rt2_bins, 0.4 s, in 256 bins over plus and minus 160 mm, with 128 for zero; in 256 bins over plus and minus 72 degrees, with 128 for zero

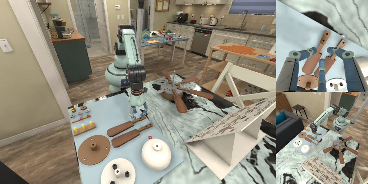R 601 -221 71, 1 0 -100, 100 -8 1, 34, tips 0 -25 147, 22 12 147, -22 13 147. Base. Camera 1032 -483 574, -70 43 -57, 53 85 0

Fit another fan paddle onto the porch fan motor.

0 129 127 104 128 128 128 194 128 128 128 128 128 128 128 128 128 128 128 128
